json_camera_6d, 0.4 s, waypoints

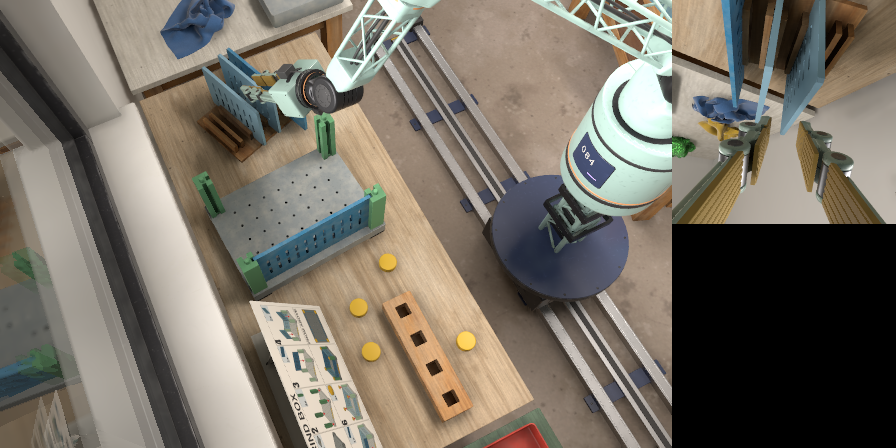R -211 -361 1585, -64 -20 74, -60 73 -32, 34. Camera 1545, -3 -40 -92
{"arm": {"position": [-0.211, -0.361, 1.585], "rotation": [0.483, 0.649, 0.588, -0.599, 0.735, -0.318], "gripper": 0.034}}

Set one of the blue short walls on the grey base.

{"arm": {"position": [-0.231, -0.411, 1.621], "rotation": [0.435, 0.690, 0.579, -0.693, 0.666, -0.274], "gripper": 0.034}}
